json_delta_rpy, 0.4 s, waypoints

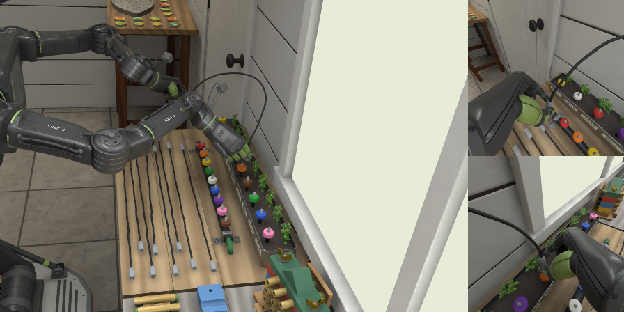R 730 -165 133, 58 24 -78, 40 -92 1, 1, tips 15 35 124, 16 58 126, 7 45 63, -10 43 56, -22 41 51. L 591 90 167, 57 -29 -77, -42 -91 2, 2, tips 15 -35 124, 16 -60 125, 6 -45 63, -10 -43 56, -22 -42 51. Base. Camera 342 -1418 936, 23 82 -53, 97 -22 9

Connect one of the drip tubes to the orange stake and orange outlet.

{"right": {"position": {"x": -9.1, "y": 6.4, "z": -5.4}, "grip": 0.00, "thumb": {"thumb_x": 2.0, "thumb_y": 19.8, "thumb_z": -7.5}, "index": {"index_x": 2.9, "index_y": -20.8, "index_z": -8.7}, "middle": {"middle_x": 0.0, "middle_y": 0.0, "middle_z": -0.1}, "ring": {"ring_x": -0.1, "ring_y": 0.3, "ring_z": -0.3}, "little": {"little_x": 0.4, "little_y": 0.0, "little_z": 0.0}}, "left": {"position": {"x": 0.0, "y": 0.0, "z": 0.1}, "grip": 0.00, "thumb": {"thumb_x": 1.3, "thumb_y": -6.9, "thumb_z": -1.7}, "index": {"index_x": 1.0, "index_y": 6.7, "index_z": -2.0}, "middle": {"middle_x": -0.1, "middle_y": 0.0, "middle_z": 0.8}, "ring": {"ring_x": -0.1, "ring_y": -0.3, "ring_z": -0.1}, "little": {"little_x": 0.4, "little_y": 0.0, "little_z": -0.1}}, "base": {"forward": 0.1, "left": 0.0, "turn_left": 0.0}}
